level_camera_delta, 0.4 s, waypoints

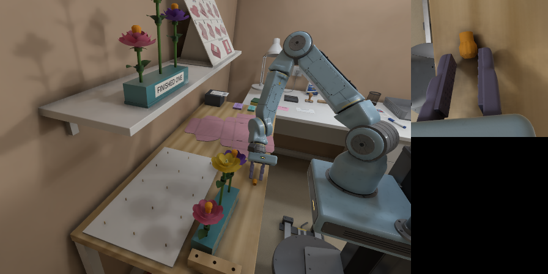R 206 520 636, -17 71 -69, -97 1 24, 25. Base. Camera 535, 3 50 87, 100 -6 0

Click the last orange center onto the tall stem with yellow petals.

R501506496
